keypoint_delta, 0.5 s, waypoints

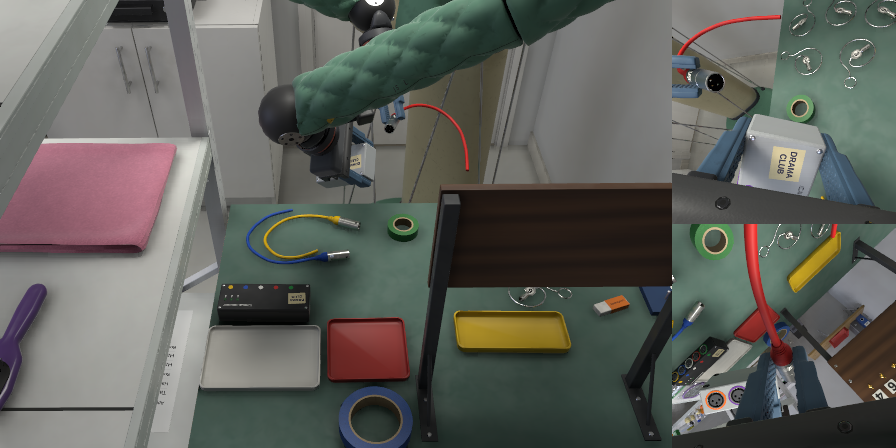R 94 672 979, 17 61 -78, 86 -48 -19, 18. L 39 699 875, 55 74 39, -8 51 -86, 60. Camera 924, -1 69 72, 100 1 0

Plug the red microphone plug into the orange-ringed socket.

R499499501516493496486509502 L499500501500494509499505492
